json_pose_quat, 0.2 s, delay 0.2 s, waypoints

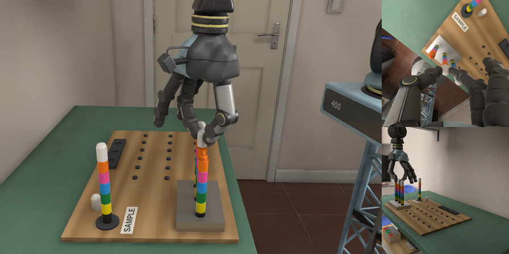R 536 62 186, 1 -2 -100, 49 -87 2, 12, tips 0 -18 175, 30 95 176, 0 17 178, -30 95 176. Camera 679 599 425, -20 -90 -39, -98 21 3
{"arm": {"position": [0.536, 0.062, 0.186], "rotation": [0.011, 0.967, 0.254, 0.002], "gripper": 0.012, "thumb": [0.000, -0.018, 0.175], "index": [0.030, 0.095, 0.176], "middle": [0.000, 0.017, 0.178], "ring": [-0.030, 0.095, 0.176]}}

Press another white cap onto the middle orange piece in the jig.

{"arm": {"position": [0.536, 0.062, 0.182], "rotation": [0.016, 0.966, 0.259, 0.003], "gripper": 0.001, "thumb": [0.000, 0.003, 0.165], "index": [0.030, 0.097, 0.175], "middle": [0.000, -0.017, 0.161], "ring": [-0.030, 0.097, 0.176]}}
